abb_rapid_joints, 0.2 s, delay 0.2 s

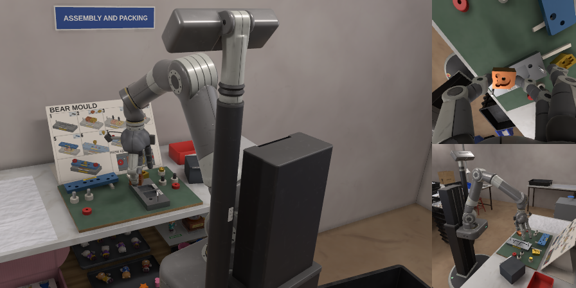R joints -29 16 -35 106 -11 72 14, 545 -15 112, -1 -2 -100, 73 -69 0, 41, tips 0 -34 176, 30 96 176, 0 31 178, -30 96 176. Torso joints 596. Base. Camera -639 729 812, 67 -63 -38, -66 -75 6
MoveAbsJ [-28.7,15.7,-34.8,106.4,-11.2,72.4,14.0], vmax, fine, tool0;
g_MoveTo 41.4;
Set_thumb [0.0,-34.1,175.6];
Set_index [30.3,95.7,176.0];
Set_middle [0.0,30.6,177.9];
Set_ring [-30.3,95.7,176.0];
Set_torso [596.3];
Set_base [0.0,0.0,0.0];

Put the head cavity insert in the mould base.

MoveAbsJ [-31.8,16.1,-41.3,109.2,-8.8,70.1,46.6], vmax, fine, tool0;
g_MoveTo 26.9;
Set_thumb [0.0,-11.5,168.8];
Set_index [30.3,95.5,176.1];
Set_middle [0.0,-2.3,165.9];
Set_ring [-30.3,95.5,176.1];
